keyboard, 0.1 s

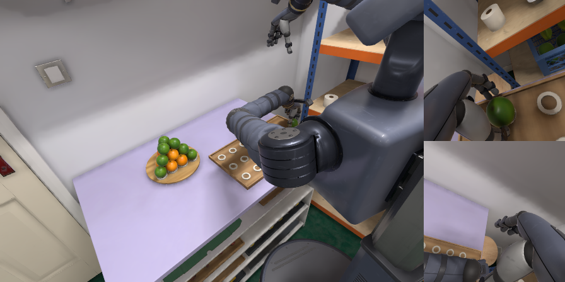R 219 253 845, 0 100 0, -38 0 92, 96, tips 15 -12 123, 21 106 124, 4 106 125, -13 107 122, -28 104 102. L 339 655 939, 0 100 0, -61 0 -79, 54, tips 15 -13 124, 24 -83 125, 6 -82 125, -10 -40 65, -21 -39 59. Base. Camera 706, -7 62 78, 99 11 0

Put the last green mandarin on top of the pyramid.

L> f2 x18 thumb 0 -6 0 index 0 7 -1 middle 0 5 0
